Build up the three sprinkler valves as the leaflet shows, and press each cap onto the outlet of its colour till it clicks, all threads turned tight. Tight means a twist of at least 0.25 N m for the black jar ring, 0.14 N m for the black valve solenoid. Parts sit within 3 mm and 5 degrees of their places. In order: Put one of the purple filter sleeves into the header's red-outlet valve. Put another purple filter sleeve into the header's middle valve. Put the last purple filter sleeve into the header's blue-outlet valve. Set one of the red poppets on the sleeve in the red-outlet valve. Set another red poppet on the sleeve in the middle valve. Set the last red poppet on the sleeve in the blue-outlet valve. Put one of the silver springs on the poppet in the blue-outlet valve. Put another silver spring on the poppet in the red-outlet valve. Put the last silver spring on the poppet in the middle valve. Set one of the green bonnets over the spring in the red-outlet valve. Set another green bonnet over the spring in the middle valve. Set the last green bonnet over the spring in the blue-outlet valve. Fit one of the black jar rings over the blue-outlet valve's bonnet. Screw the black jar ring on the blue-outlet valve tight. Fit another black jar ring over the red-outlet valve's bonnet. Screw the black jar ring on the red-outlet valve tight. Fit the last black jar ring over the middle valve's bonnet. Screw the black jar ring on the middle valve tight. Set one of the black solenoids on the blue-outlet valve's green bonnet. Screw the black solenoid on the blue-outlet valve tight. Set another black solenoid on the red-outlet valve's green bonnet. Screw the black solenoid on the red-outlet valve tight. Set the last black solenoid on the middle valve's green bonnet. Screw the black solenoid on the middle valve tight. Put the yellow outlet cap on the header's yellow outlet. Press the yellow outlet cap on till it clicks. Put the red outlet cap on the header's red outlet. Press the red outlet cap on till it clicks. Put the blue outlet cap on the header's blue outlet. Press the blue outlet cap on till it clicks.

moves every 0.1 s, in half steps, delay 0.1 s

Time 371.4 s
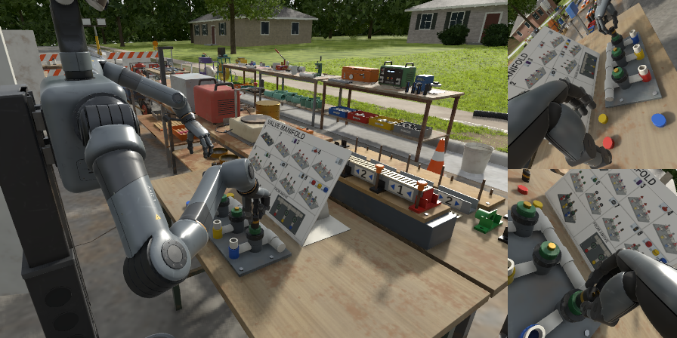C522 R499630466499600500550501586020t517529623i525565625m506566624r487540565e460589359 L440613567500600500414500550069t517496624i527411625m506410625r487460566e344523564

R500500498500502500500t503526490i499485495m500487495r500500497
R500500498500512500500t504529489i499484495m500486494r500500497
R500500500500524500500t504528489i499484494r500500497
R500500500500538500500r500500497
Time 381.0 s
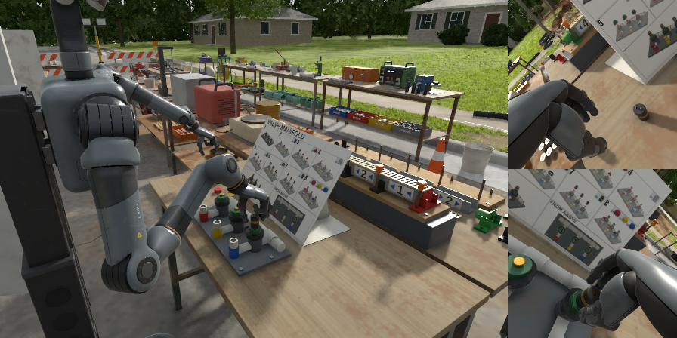C522 R499629466500600500582501557038t516519624i526574625m506574625r487540566e440607376 L441633620499600499408499460038t517480623i526426624m506426624r487460567e355537570

R502484498500430502500e555460445 L504534583502452500500
R502480498502428500500 L503530569502456500500
R502476500502434500500 L501530549502464500500
R504472499500446502500 L500526531502470500500
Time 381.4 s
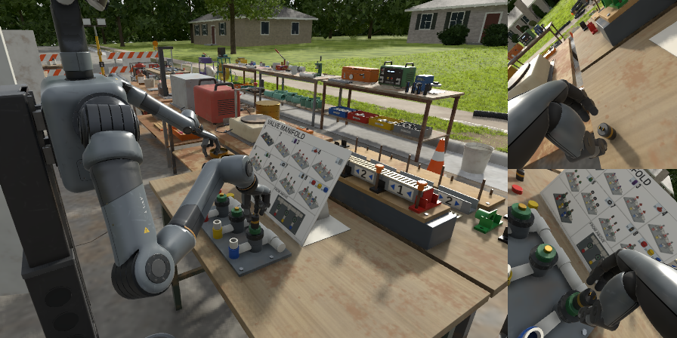C522 R500626466500600500543500590037t516520623i526574624m506574625r487540566e452598365 L441640635499600499426499433040t517481623i526425624m506425624r487460567e363546570

R515458493500462502500 L501516516502482500500
R530446484502474502500
R552438474500478502500
R571434466500476500500
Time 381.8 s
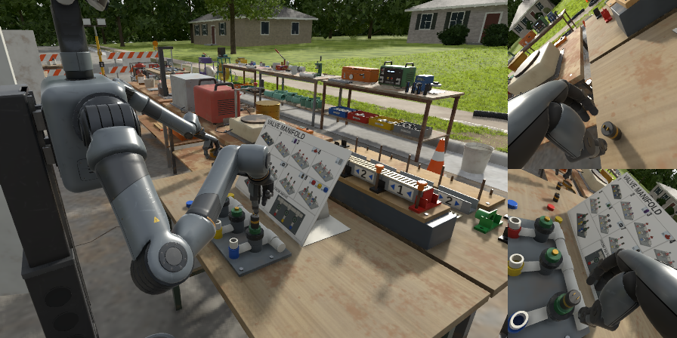C522 R506615462499600500520500598037t516520623i526574624m506574625r487540566e463590363 L441642637499600500431499427040t517481623i526425624m506425624r487460567e364549570

R580432462500474500500e554464506
R580434462500472502500 L500500500
R575436465500472502500
R569442466500474500500
